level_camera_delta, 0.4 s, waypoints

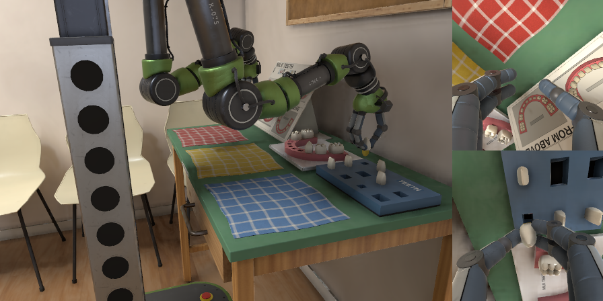R 372 281 921, 0 100 0, -97 0 -26, 11, tips 0 -15 145, 12 13 147, -12 14 146. L 87 224 1347, 0 100 0, 55 0 84, 28, tips 0 23 145, 12 -22 146, -12 -22 147. Base. Camera 1147, -1 30 95, 100 4 0

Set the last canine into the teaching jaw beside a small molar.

R469475538500517500489t500515494i500486495m500488495 L500500500500500500501t500500500i500500500m500500500 B500500500
